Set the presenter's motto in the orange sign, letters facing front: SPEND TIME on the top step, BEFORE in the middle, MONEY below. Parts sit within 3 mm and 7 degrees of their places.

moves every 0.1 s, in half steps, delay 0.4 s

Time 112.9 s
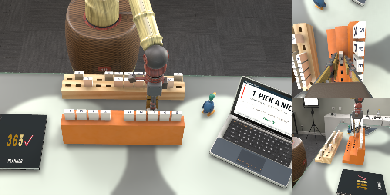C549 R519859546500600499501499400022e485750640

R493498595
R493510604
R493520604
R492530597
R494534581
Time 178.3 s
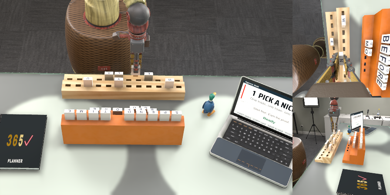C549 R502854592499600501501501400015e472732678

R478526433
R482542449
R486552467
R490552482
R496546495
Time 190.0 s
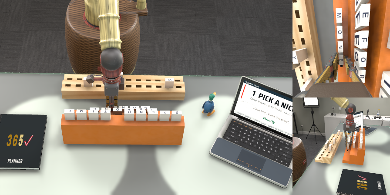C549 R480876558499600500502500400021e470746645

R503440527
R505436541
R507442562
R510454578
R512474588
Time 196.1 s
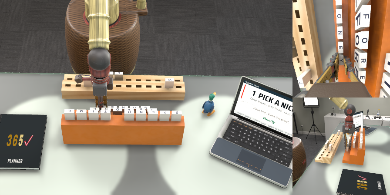C549 R469876558499600500502500400015e466747645

hold
hold
R497496503498500501510
R496496502500500500506
hold
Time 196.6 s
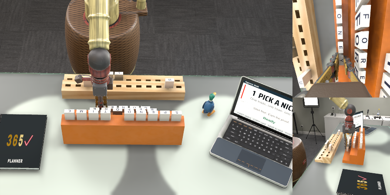C549 R469876558499600500502500400015e466746645

hold
hold
R499498503
R500496504498500501507
R499484503
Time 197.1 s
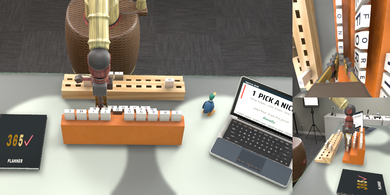C549 R469876558499600500502500400016e465746645

R499466503
R499446503
R498432505
R490420513
R480416524
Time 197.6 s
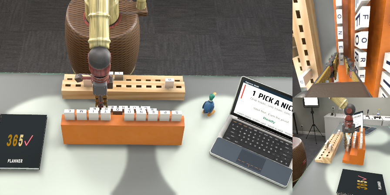C549 R469874558499600499502500400023e466746646

R468422538
R461430550
R451444563502500499500
R442452571
R438456577
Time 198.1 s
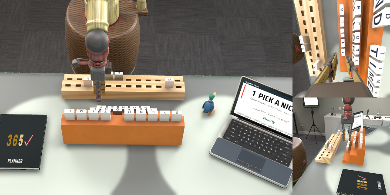C549 R467856561499600499501499400028e465739655

R438458577
R446462567
R455468557
R466476541
R476484530
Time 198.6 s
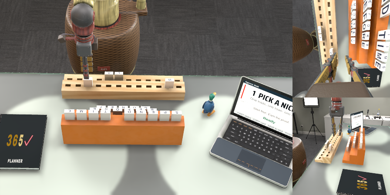C549 R454842579499600499502499400028e461732674

R487490516
hold
hold
hold
hold
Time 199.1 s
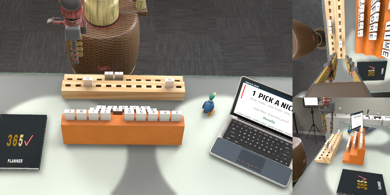C549 R444836590499600499501499400028e460728687

hold
R500498504
hold
hold
hold
hold
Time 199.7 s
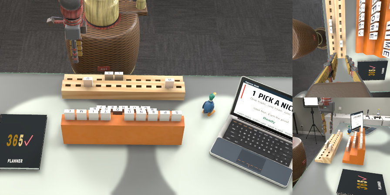C549 R444836591499600500501500400028e460728688

hold
hold
hold
hold
hold
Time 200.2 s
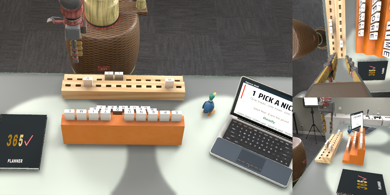C549 R444836591499600500501500400028e460728688

hold
hold
hold
hold
hold
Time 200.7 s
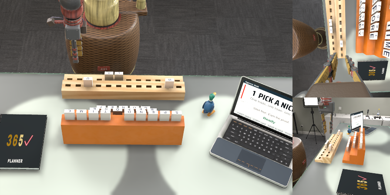C549 R444836591499600500501500400028e460728688

done
